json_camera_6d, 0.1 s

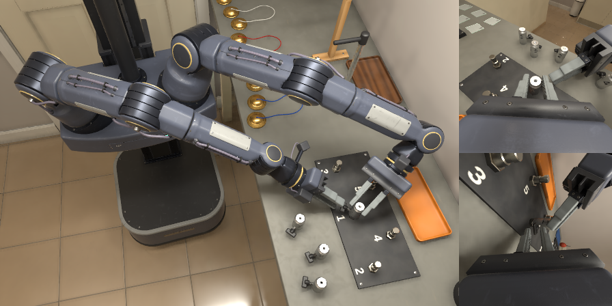R 275 128 986, 83 51 22, 41 -29 -87, 20. L 327 133 955, -60 77 23, -68 -63 37, 27. Camera 976, -2 -49 -87
{"right": {"position": [0.275, 0.128, 0.986], "rotation": [0.377, -0.811, 0.448, 0.407, -0.289, -0.866], "gripper": 0.020}, "left": {"position": [0.327, 0.133, 0.955], "rotation": [-0.430, -0.070, -0.900, -0.678, -0.633, 0.373], "gripper": 0.027}}

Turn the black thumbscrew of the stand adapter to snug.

{"right": {"position": [0.286, 0.134, 0.988], "rotation": [0.377, -0.811, 0.448, 0.408, -0.288, -0.866], "gripper": 0.016}, "left": {"position": [0.327, 0.135, 0.958], "rotation": [-0.432, -0.061, -0.900, -0.679, -0.635, 0.368], "gripper": 0.000}}
